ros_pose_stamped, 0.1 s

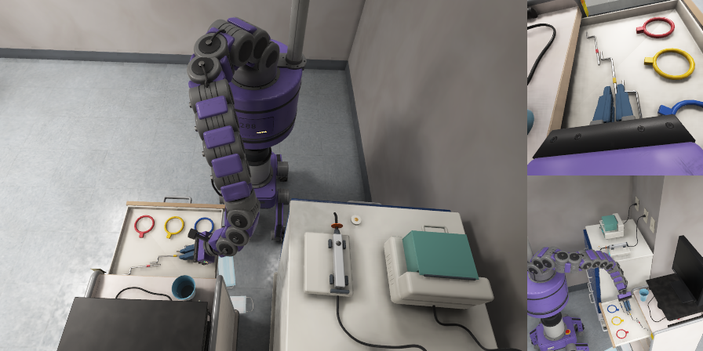R 563 -227 743, 3 -79 -62, -100 -4 0, 10. Base. Camera 909 28 1813, -53 1 -85, -1 100 2
pose: {position: {x: 0.5629, y: -0.2266, z: 0.7429}, orientation: {x: 0.649, y: -0.622, z: 0.315, w: 0.304}}
gripper: {position: 0.0099}
base: {forward: 0.0000, left: 0.0000, turn_left: 0.000}

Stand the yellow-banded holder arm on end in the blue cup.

pose: {position: {x: 0.5619, y: -0.2265, z: 0.7377}, orientation: {x: 0.652, y: -0.623, z: 0.309, w: 0.302}}
gripper: {position: 0.0000}
base: {forward: 0.0001, left: 0.0001, turn_left: 0.000}
